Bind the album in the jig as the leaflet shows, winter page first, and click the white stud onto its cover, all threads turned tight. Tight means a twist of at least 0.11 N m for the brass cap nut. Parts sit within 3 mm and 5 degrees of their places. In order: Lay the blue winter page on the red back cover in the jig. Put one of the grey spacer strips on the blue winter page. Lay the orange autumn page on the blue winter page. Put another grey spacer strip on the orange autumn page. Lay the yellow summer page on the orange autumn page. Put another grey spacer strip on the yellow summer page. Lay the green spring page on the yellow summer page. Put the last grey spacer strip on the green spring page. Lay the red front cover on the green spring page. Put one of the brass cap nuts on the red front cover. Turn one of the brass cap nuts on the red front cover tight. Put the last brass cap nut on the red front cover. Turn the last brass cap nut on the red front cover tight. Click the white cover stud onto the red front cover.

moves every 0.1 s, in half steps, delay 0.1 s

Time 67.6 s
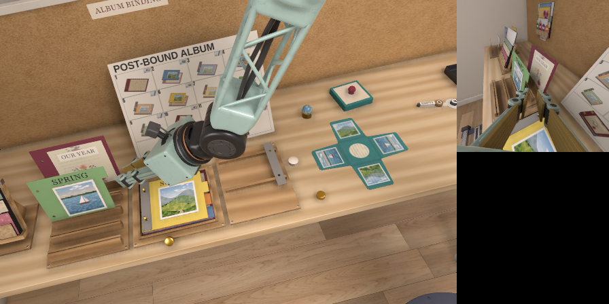C550 R425670377419556519529510595022e542518338

R494498508487454546500
R495500507485456546500
R500502506485464537500
R500504506489472526500
R498502504492484515500
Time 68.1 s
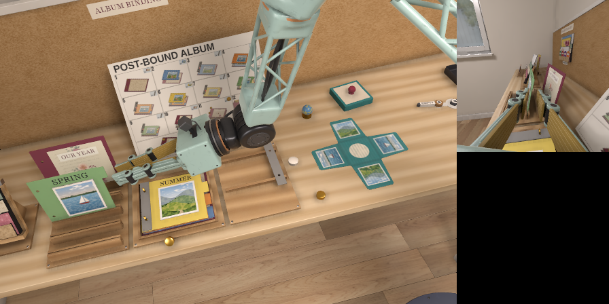C550 R424669378404524485490520597022e539538366

hold
hold
hold
hold
hold
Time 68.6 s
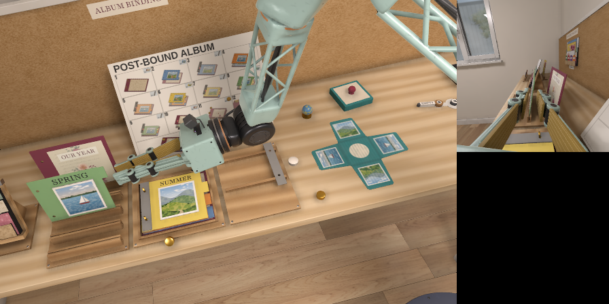C550 R424669378404517478482523596022e538545371

R492502500
R483504496501498501500
R466508492
R457510490
R454508487
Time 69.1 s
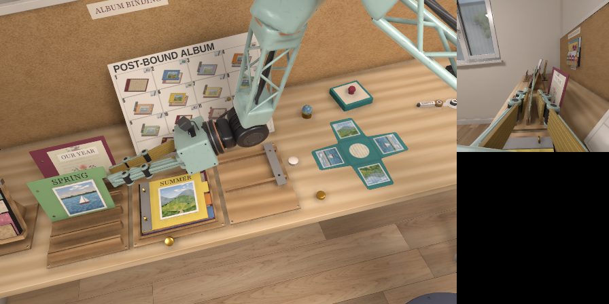C550 R419671377404516477481522596022e536547371

R459508491
R472504493
R483504496
R493500498
hold
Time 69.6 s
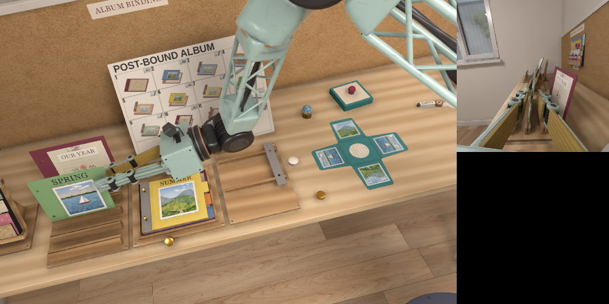C550 R411672375404516477481522596022e532550368

hold
R500500500500500500478
R500500500
hold
hold
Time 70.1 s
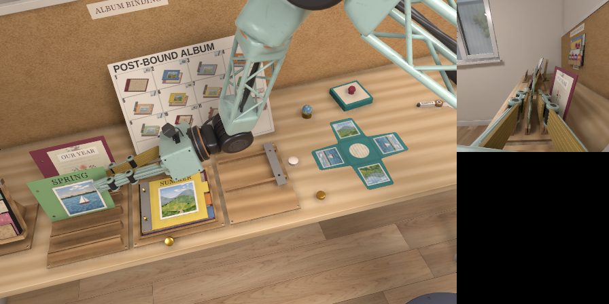C550 R411672375404516477481522596016e531550368

hold
hold
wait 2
R500490503
R502478506
R512458513
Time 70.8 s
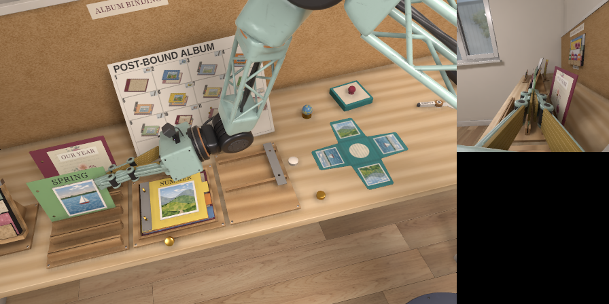C550 R411672375404517477481522596001e532550367

R529452517
R557458522
R585468523
R606484526
R618496524
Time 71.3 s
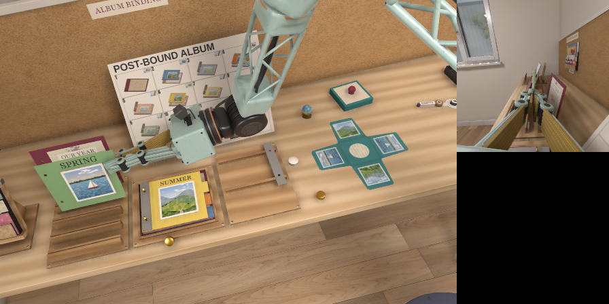C550 R422661380404517478482522596001e541539369

R622500525
R622500525497496500500
R604504520485498495500
R583508515469498490500
R553514506451500484500
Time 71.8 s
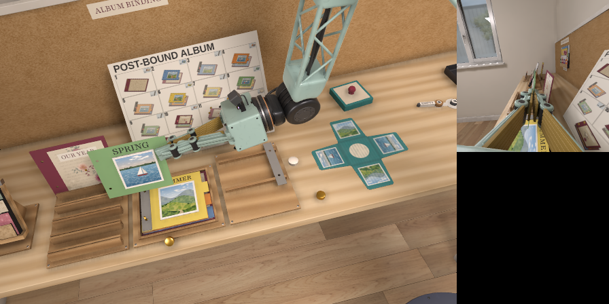C550 R453661386404517479483526595001e557533381

R534518502436504479500
R519526497428506476500
R517532498426506474500
R517540498427508472500
R517544498428508470500
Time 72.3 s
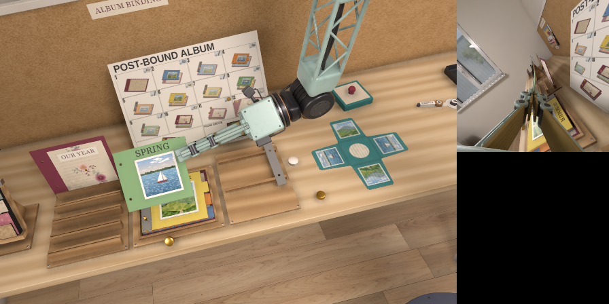C550 R462666386406520472496575566001e561535387

R516548497431510470500
R516550497435510472500
R511542498449508479500
R507528499467504484500
R504512499485502492500
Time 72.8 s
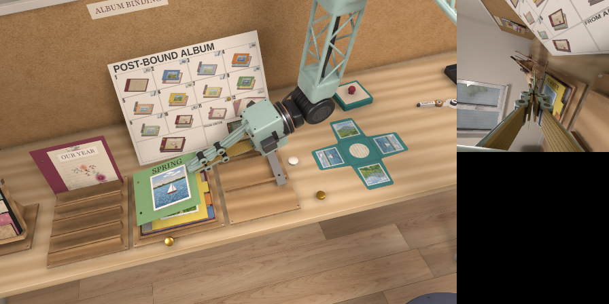C550 R466678386409523466520597512001e560544394

hold
R500500500
hold
hold
R501504501
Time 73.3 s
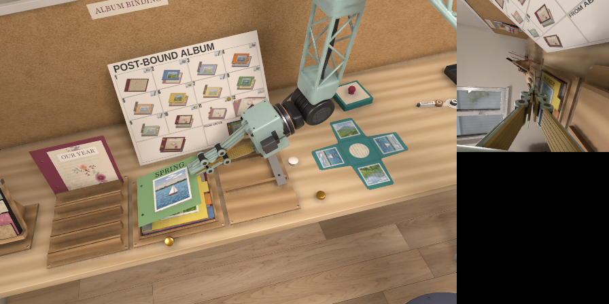C550 R467680385409524466524597505001e560545394

R501506501
R501510501
R503514500
R500518500
R500518500
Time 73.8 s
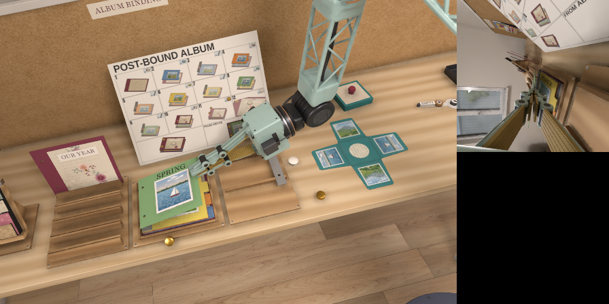C550 R467682386409524466523597505001e560546395

R500514500499500499500
R500510500
hold
hold
R500500500
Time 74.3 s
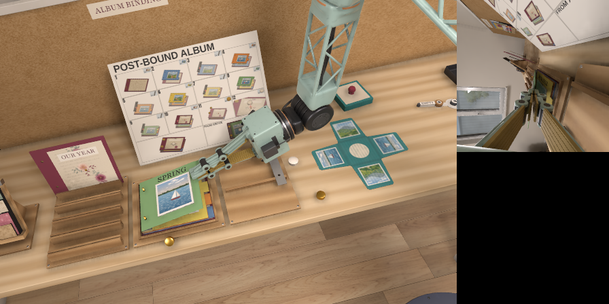C550 R467685386409524465524597504001e559549397

hold
R500500500500500500510
R500500500500500500509
hold
hold
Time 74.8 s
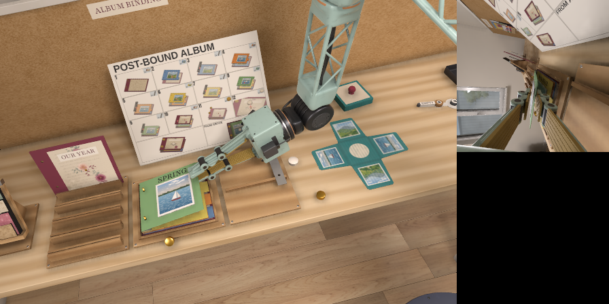C550 R467685386409524466524597505016e559549396

hold
R500504500502498496500
R501508501502498487515
R503510500504500478500
R504508502506500468500
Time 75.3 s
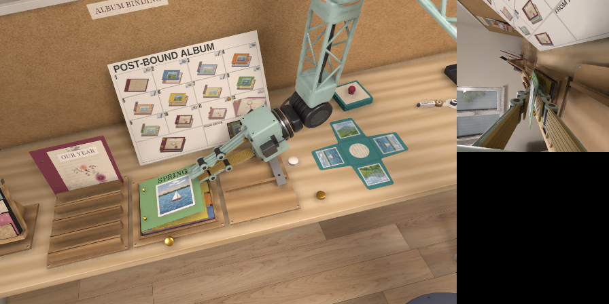C550 R467687386411529465529595505023e559548396

R510504502509500462500
R517500504509500462500
R525498504509500465500
R531498507507500469500
R527498506506500476500
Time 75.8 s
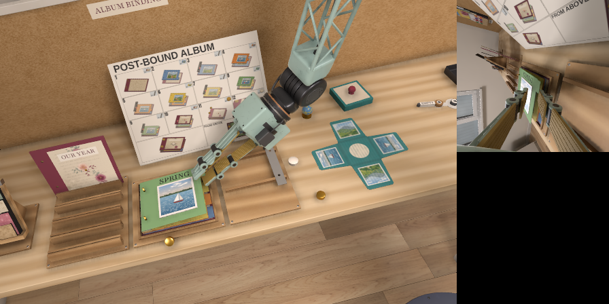C550 R471687387423555467555583511030e563531385

R518500505505500485500
hold
hold
R500500500
hold
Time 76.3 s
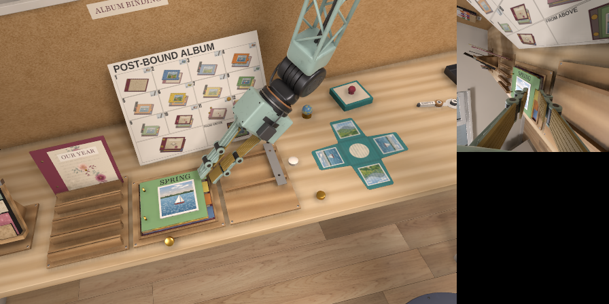C550 R475687387429563469562577512030e565525380

R500498500501500499503
R503498500506504500500
R507496502511508501500
R515494505523512498500
R521492505531514496500
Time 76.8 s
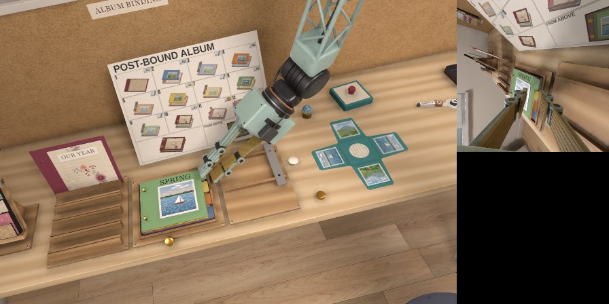C550 R476687388428564475563576515033e565523378

R527490506539516492500
R526494509540514488500
R525494507539510484500
R525494507537510481500
R525494507532508479500
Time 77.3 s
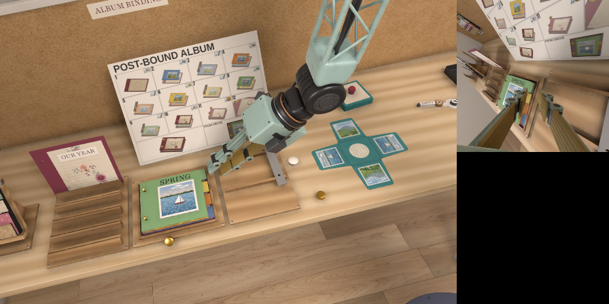C550 R482685390432573505571564531033e566511364

R525494507530506476500
R528496510527506473500
R531494507523506472500
R538496509514508471500
R550496511502508466500
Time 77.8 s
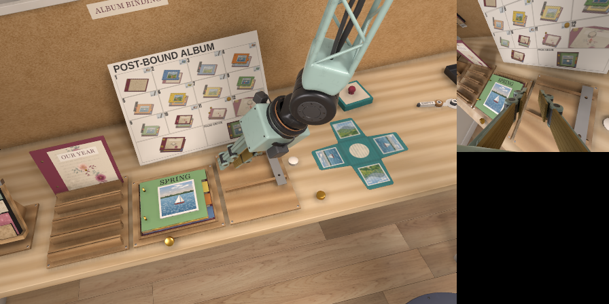C550 R490683392449582525583540539033e565503349

R563496516490510461500
R570500518478512460500
R575504519471514459500
R578508522468514459500
R575510524470514460500
